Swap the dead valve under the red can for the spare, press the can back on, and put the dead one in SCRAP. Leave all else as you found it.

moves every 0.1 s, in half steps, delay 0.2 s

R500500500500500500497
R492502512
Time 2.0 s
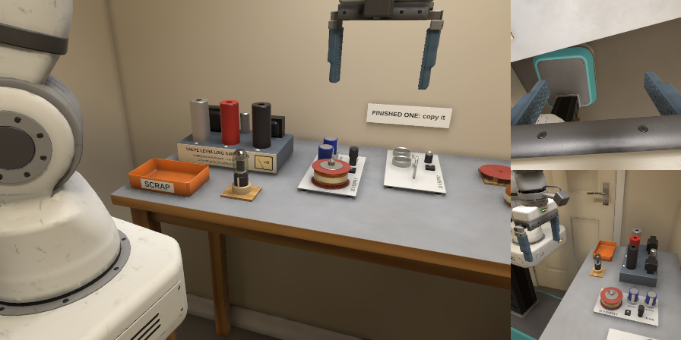C524 R542526382500600500587500450110e463429349

R476504531500498500493
R460508554500496500500
R447512572500496500495
R438514581500496500500
R436514585500494500495
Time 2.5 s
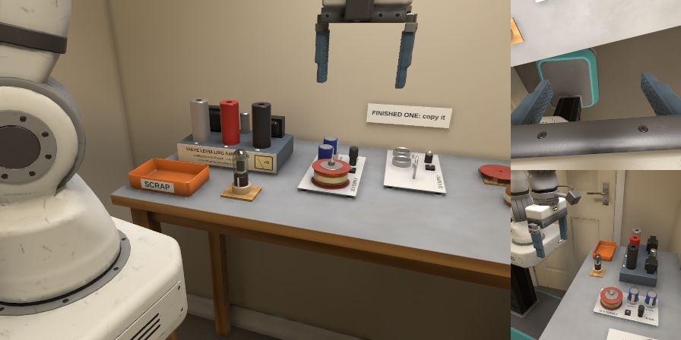C524 R536527390500600500588500452098e462429350

R436514585
R436514585502496501495
R436514585502494501500
R435514586502494501495
R437514587502494501500
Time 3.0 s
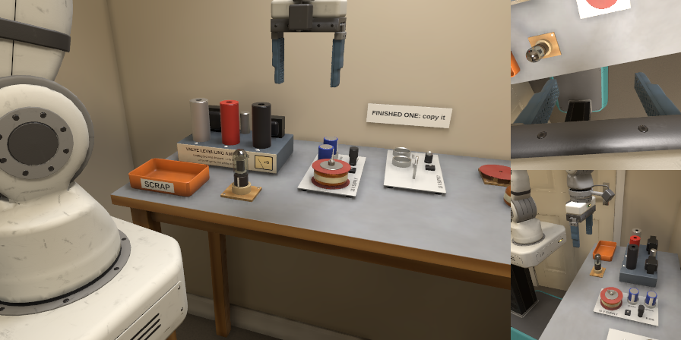C524 R520531413501600500589499455087e459429355

R435514586499494502495
R436514585499496502500
R438514586502496501495
R438514586502494501500
R435514586502494501496
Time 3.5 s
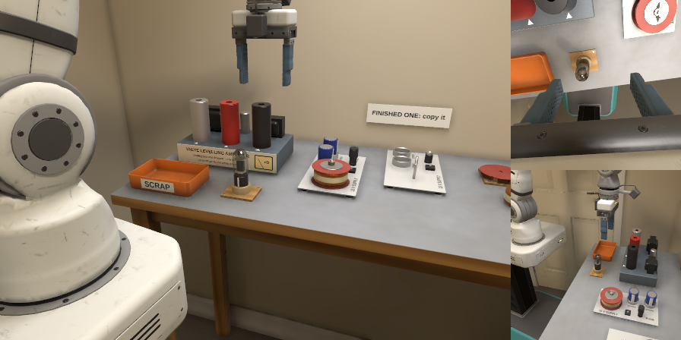C524 R503535435500600499591500460073e458431365

R436514585502496501500
R439514584502496501497
R448510570500496500500
R459508556500496500500
R475506532
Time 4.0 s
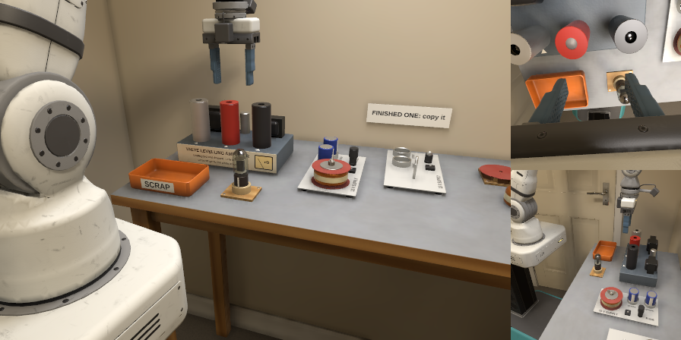C524 R486539458500600500593500464065e456436379

R489502513
hold
hold
hold
hold
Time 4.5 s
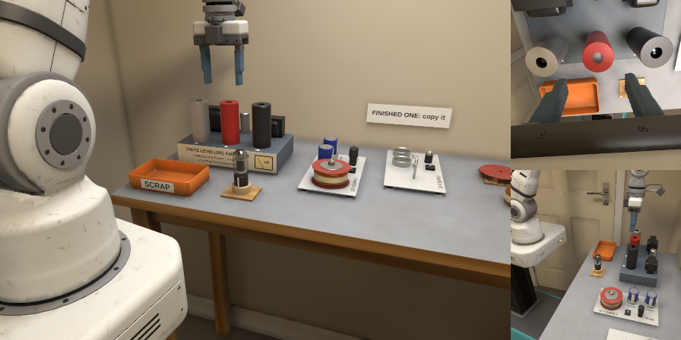C524 R482539464500600500594500465065e455438385

R508516511
R514534520500502500500
R513556520
R506570510
R502574501
R502570501500500500487
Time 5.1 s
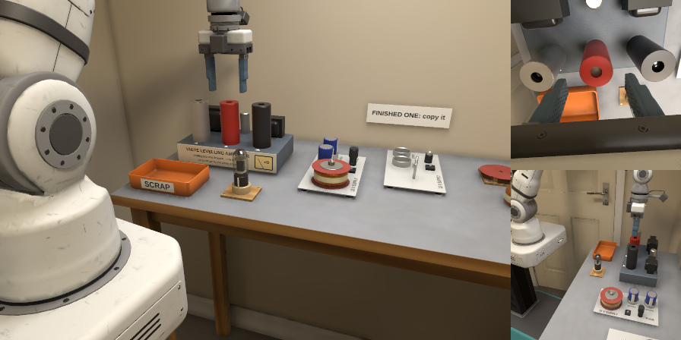C524 R484546467500600500593500464065e457441390

R500554500
R500538500
R498520499
hold
hold
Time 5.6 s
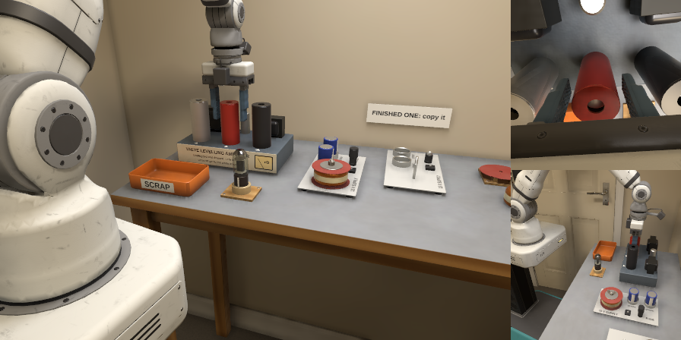C524 R484562467500600499593500464054e460447397

R501498498502500501478
hold
R500498500500500500500
hold
hold
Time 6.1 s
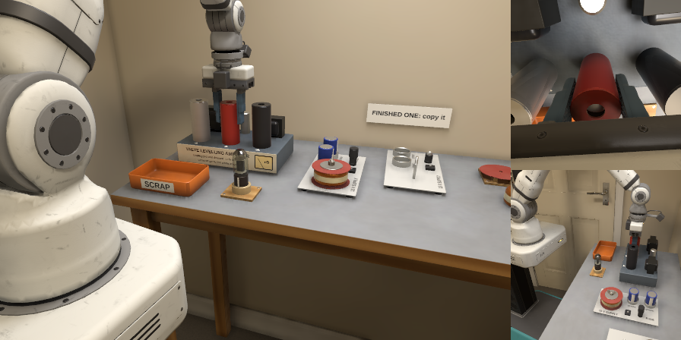C524 R484563467500600500593500464044e460447397

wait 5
R500484500
R500470500
R501454498
R500446500
R500422500
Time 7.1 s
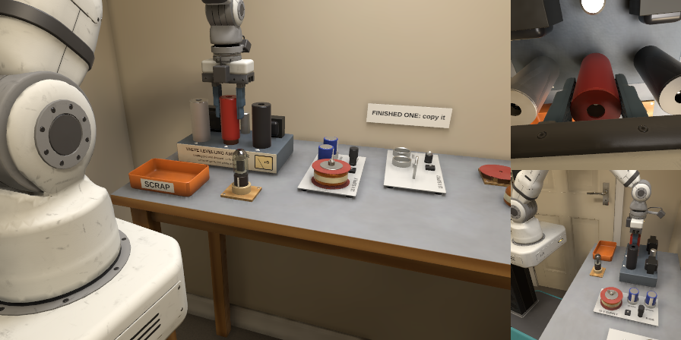C524 R484559467500600500593500464043e460446396

R498404499
R501394498
R503400495
R512418484
R522438469
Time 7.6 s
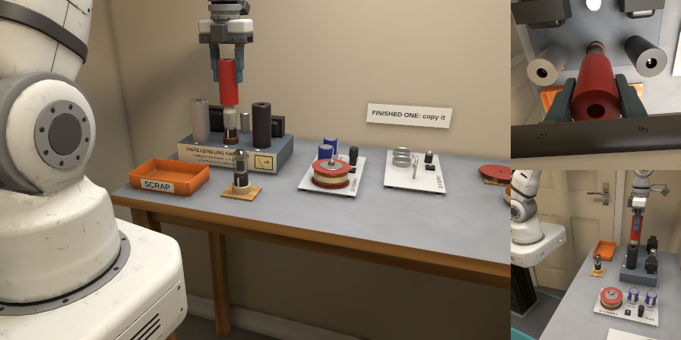C524 R484536467500600500593500464043e457440387

R536466449
R549488431
R557504419
R560510414
R559522415
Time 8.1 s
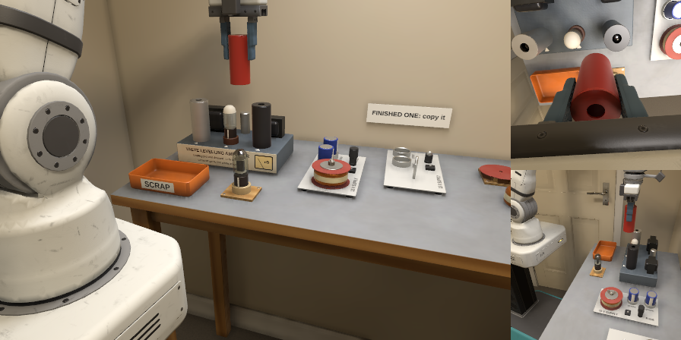C524 R493526454500600500593501464043e456435376

R557534421
R548556434
R537576447
R524592465
R514600480
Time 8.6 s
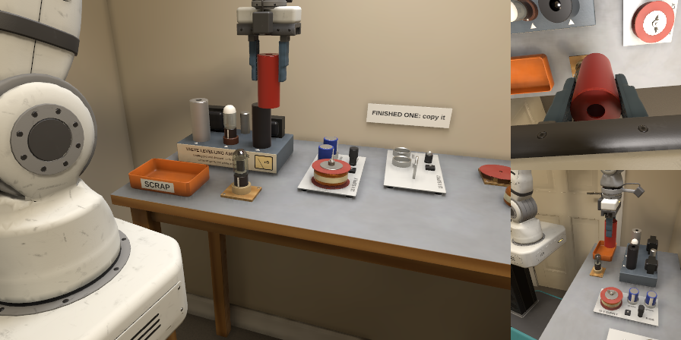C524 R507535434500600500593501464043e459432367

R506604492
R501600498
R500578500
R500554500
R498528499
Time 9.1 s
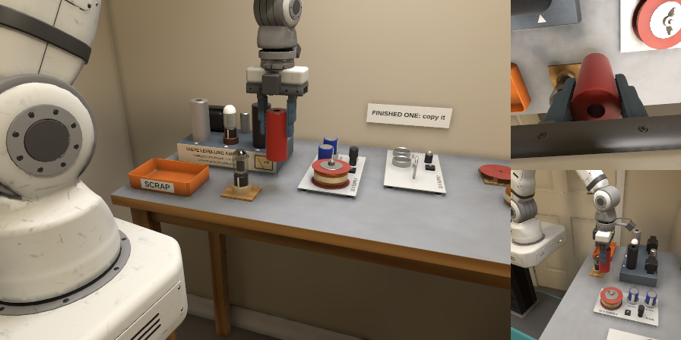C524 R510562430500600500593500464043e468437376

hold
hold
hold
R500516500
R500532500
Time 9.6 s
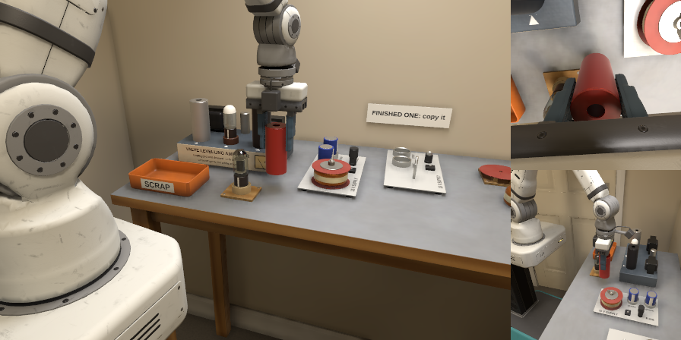C524 R510567430500600500593500464043e471440380

R502540501
R500538500
R500530500
R500522500
R500510500
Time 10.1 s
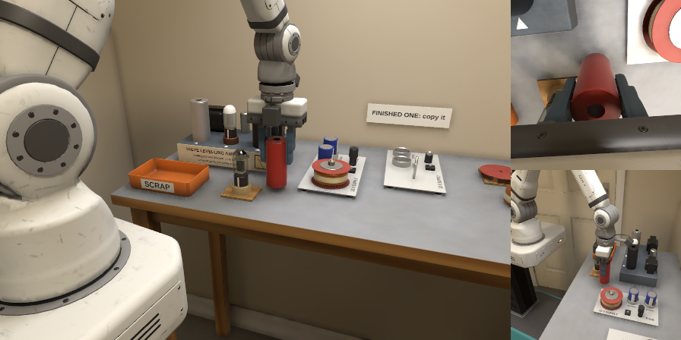C524 R510575430500600500593500464043e474443384

hold
hold
R500502500500500500516
hold
hold
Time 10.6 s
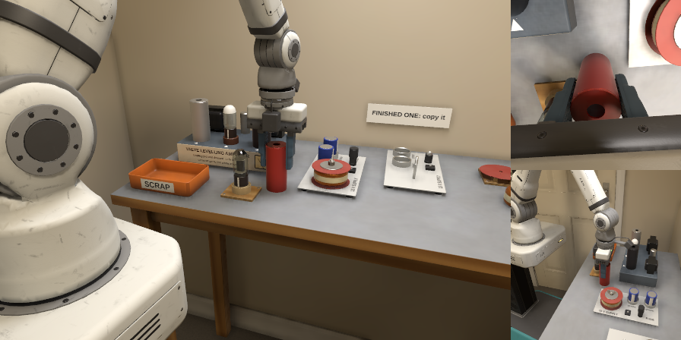C524 R510577431500600500593500464043e475444385

hold
hold
hold
R500484500
R498460499
R498432499
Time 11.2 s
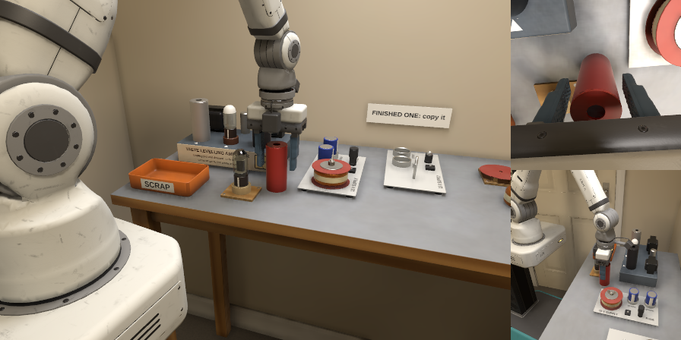C524 R510577431500600500593500464059e475444385

R499408502
R491398513
R479402530
R464422551499500502496
R451448569
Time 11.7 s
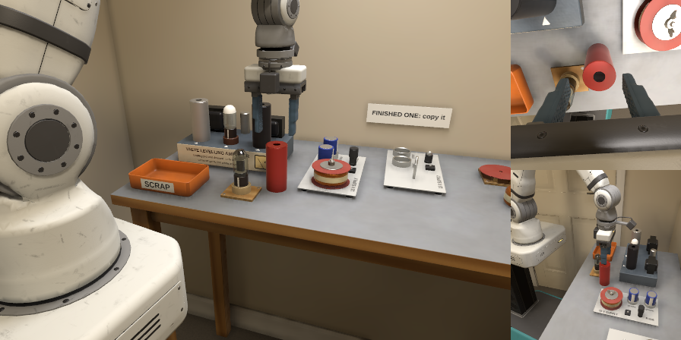C524 R509556432500600500593500464059e468437376

R442470583500500500493
R436484589
R435490591500500500495
R436496589
R448502575
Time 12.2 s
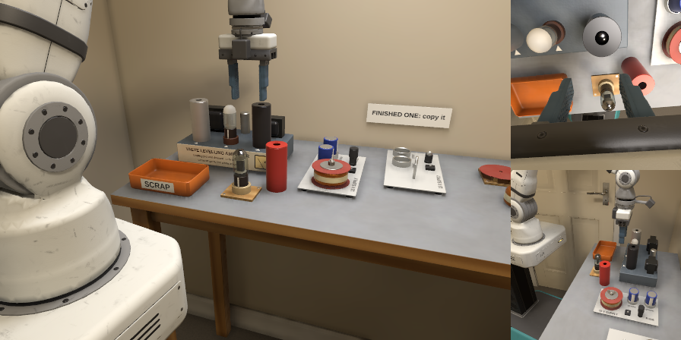C524 R494545452500600500593500464048e461437379

R464512551
R480514528
hold
hold
hold
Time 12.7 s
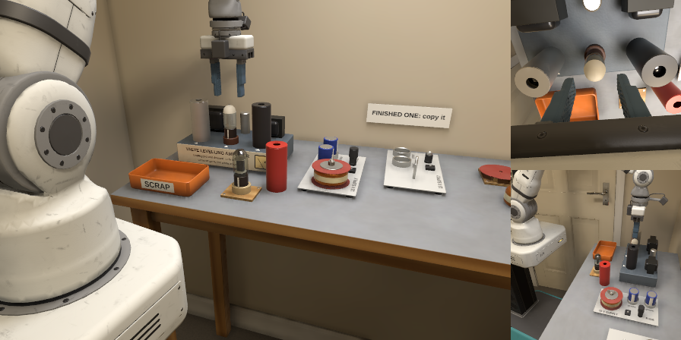C524 R484547467500600500593500464047e458442390

R500500500
hold
R500500500
R500500500
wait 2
R500518500
R500536500500498500500
R500556500
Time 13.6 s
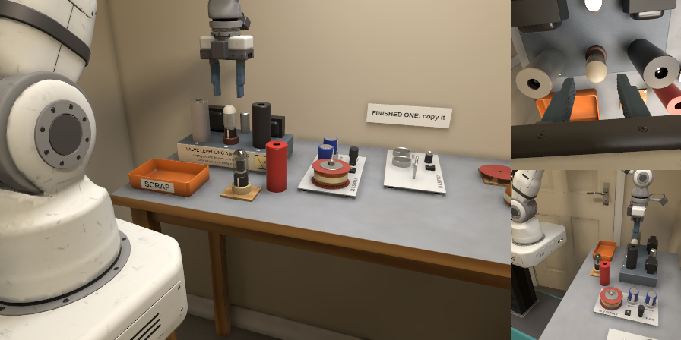C524 R484547467500600500593500464047e458442390

R500564500
R500562500
R500556500500500500491
R500544500
R500532500
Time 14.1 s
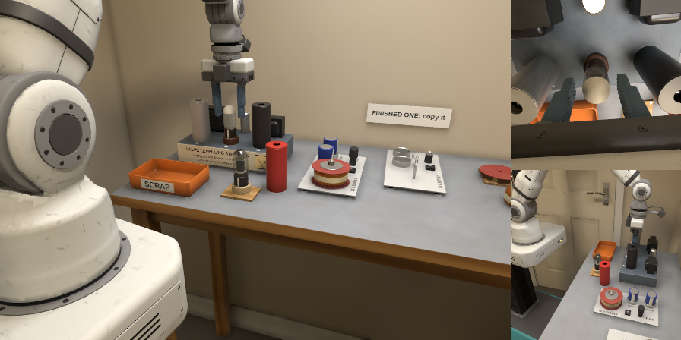C524 R484561467500600500594500465047e460446396

R500516500
hold
hold
R500498500500500500478
hold
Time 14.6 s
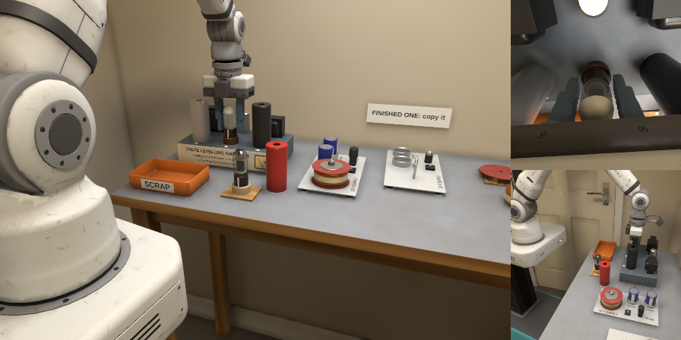C524 R484568467500600500594500465038e461449400

hold
hold
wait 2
R500488500
R500474500
R500452500
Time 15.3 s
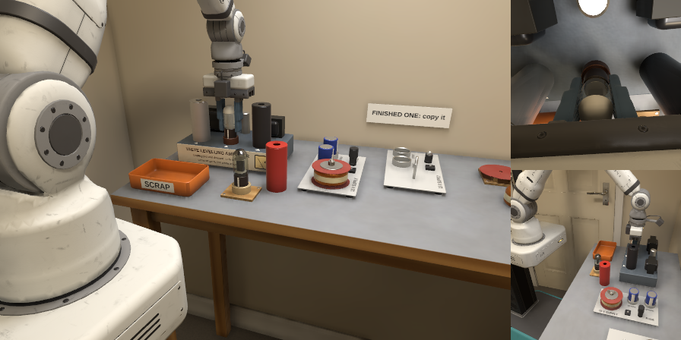C524 R484568467500600500594500465029e461449400

R499436497
R499438488
R502446477
R505468453
R506494434
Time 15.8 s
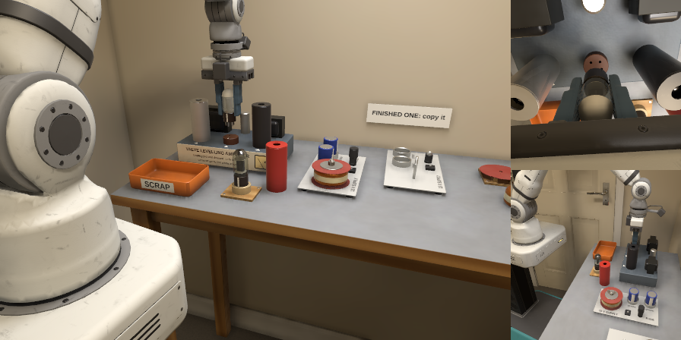C524 R484557466500600500594500465029e459444394

R506524419
R507544417
R507566432
R504578455
R502572479
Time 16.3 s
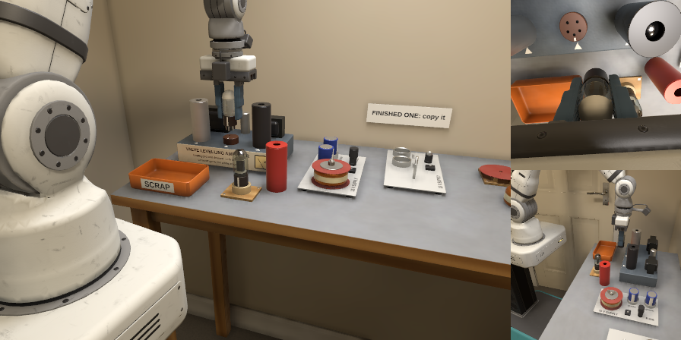C524 R486558449500600500594500465029e459438384

R499554493
R498528499
R500510500
hold
hold
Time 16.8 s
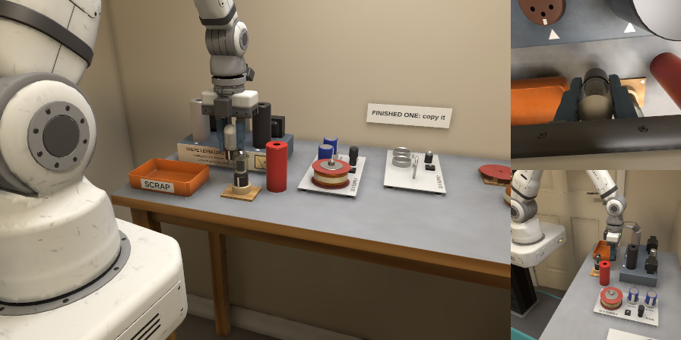C524 R486573443500600500594500465029e462442389

hold
hold
R500514500
R500532500
R500542500
R500538500
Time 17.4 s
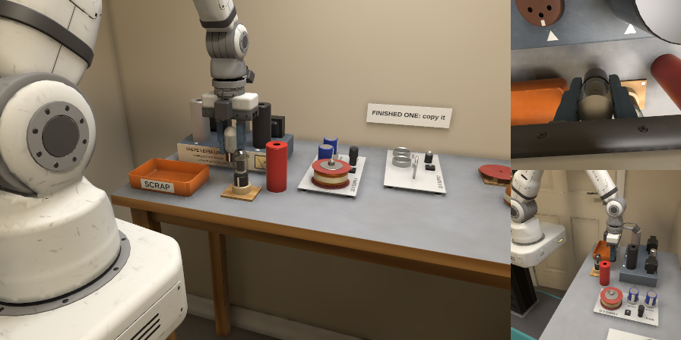C524 R486575443500600500594500465029e463443390

R498530499
R500520500
R500510500
hold
hold
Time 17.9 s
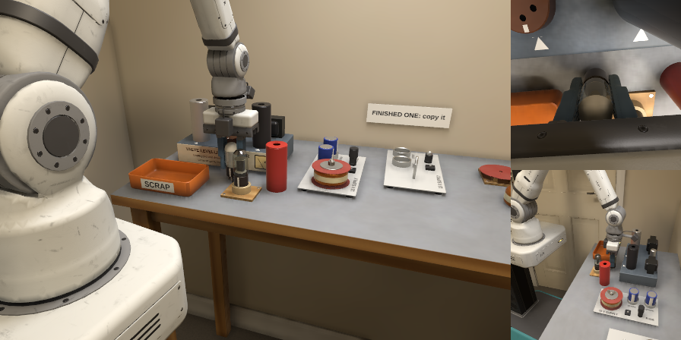C524 R486583443500600500594500465029e465447395

R500500500
hold
hold
hold
R500500500500500500514
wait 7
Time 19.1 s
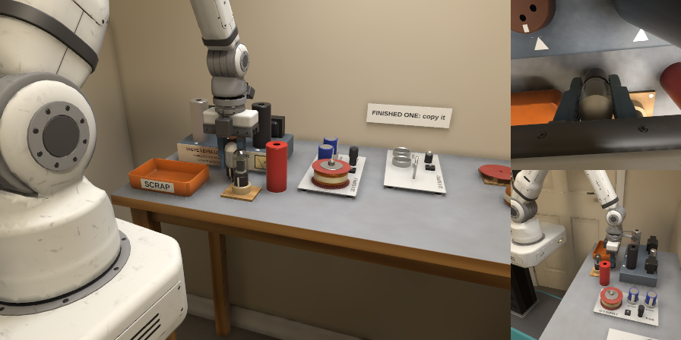C524 R486583443500600500594500465034e465447395

R500490500
R500468500
R501440498
R501414498
R502402492
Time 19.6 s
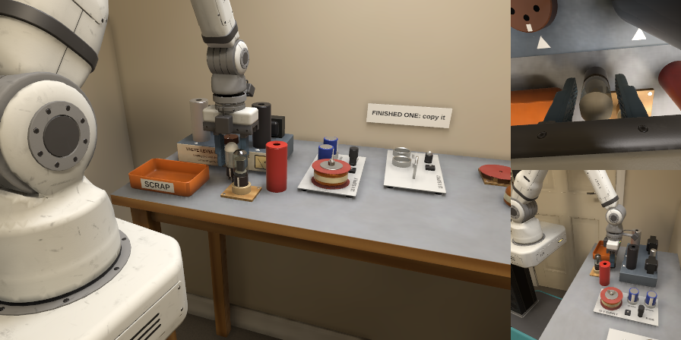C524 R486580443500600500594500465043e464446394

R503408479
R510432461500500500503
R516466439
R519494429
R516512436
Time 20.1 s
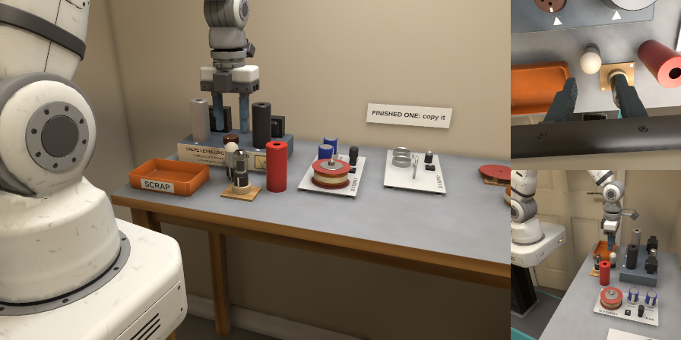C524 R487558439500600500594500465043e458435378

R511516454
R506510478
hold
R500500500
hold
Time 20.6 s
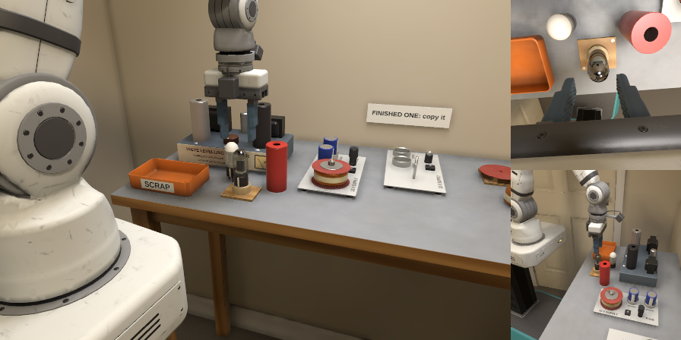C524 R491560425500600500594500465046e458433370

R500508500
R503526499
R504546500
R504562502
R502570501
R500568500
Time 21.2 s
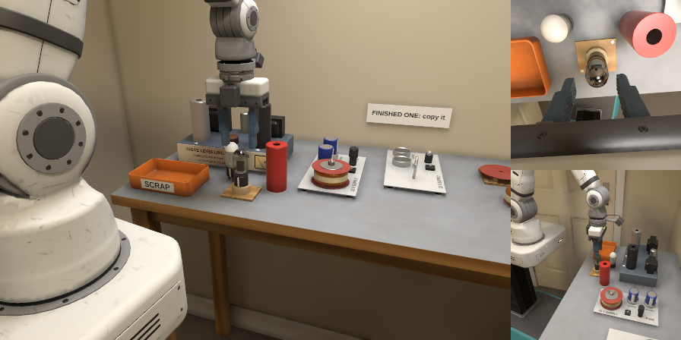C524 R491565425500600500594500465046e461434374

R500560500500500500492
R500546500
R500530500
R501514498
hold
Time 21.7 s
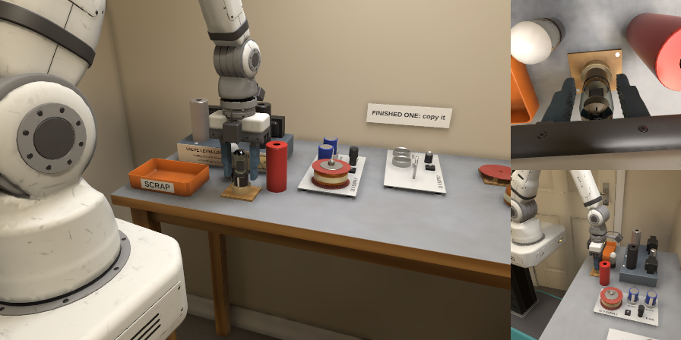C524 R491581426500600500594500465045e468442385

hold
R500498500500500500478
hold
hold
hold
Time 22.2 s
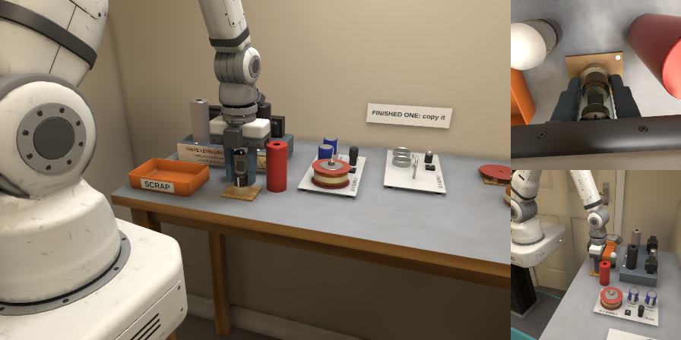C524 R492583425500600500594500465030e468443387

hold
hold
R498486499
R498468499
R500440500
R500418500
